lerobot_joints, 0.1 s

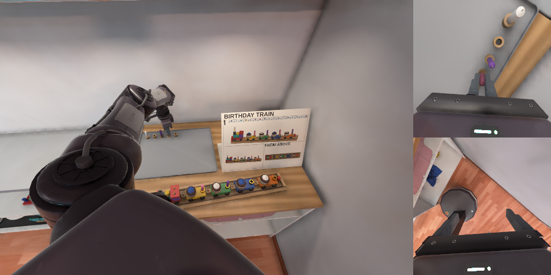R joints 27 121 -29 144 -68 17 132, 264 -360 272, 0 0 -100, 0 -100 0, 110. L joints 72 54 -126 27 -51 37 -123, 438 663 42, 0 -1 -100, 38 93 -1, 11. Torso joints 771. Base. Head 42 48. Camera 112 54 720, 49 45 -74, 67 -74 0
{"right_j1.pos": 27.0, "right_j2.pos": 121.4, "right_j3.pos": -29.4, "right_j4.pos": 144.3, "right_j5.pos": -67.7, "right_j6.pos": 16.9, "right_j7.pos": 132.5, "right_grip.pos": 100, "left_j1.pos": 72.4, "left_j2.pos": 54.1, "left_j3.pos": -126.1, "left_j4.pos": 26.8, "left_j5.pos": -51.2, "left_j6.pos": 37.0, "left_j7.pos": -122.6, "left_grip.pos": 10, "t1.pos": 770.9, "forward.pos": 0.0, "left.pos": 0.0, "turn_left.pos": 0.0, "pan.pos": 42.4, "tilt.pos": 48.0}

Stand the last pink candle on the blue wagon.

{"right_j1.pos": 27.1, "right_j2.pos": 121.4, "right_j3.pos": -29.5, "right_j4.pos": 144.4, "right_j5.pos": -67.6, "right_j6.pos": 16.9, "right_j7.pos": 132.5, "right_grip.pos": 100, "left_j1.pos": 73.2, "left_j2.pos": 54.7, "left_j3.pos": -126.0, "left_j4.pos": 27.8, "left_j5.pos": -51.8, "left_j6.pos": 36.4, "left_j7.pos": -122.9, "left_grip.pos": 7, "t1.pos": 771.0, "forward.pos": 0.0, "left.pos": -0.1, "turn_left.pos": 0.0, "pan.pos": 42.4, "tilt.pos": 48.0}
